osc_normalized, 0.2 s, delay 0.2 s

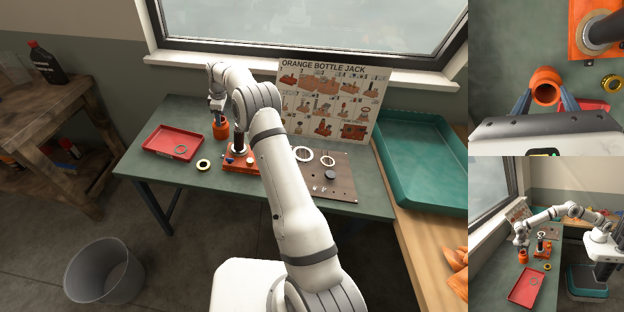R 729 274 90, 1 0 -100, -100 9 -1, 56. Base. Camera 3 156 684, 65 5 -75, 8 -100 0

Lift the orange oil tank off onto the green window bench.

[-0.002, 0.000, -0.004, 0.000, 0.000, 0.000, -0.29, 0.000, 0.000, 0.000]
